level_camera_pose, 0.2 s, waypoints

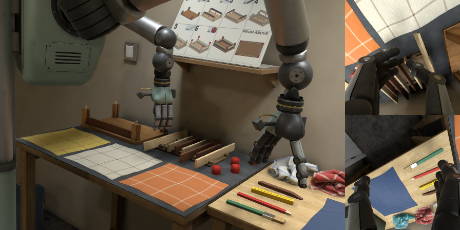R 290 312 825, 0 100 0, -47 0 88, 126, tips 0 -75 145, 23 74 147, 0 74 147, -23 74 147. L -15 355 1292, 3 100 3, -36 -2 93, 13, tips 0 16 145, 23 -14 147, 0 -14 147, -23 -14 146. Base. Camera 480, 2 24 97, 100 -9 0
R573578456500600500453500588126t500500500i500500500m500500500r500500500 L496589573503600503464498593013t500500500i500500500m500500500r500500500 B500500500

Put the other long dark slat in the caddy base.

L505590568505600505451498587013
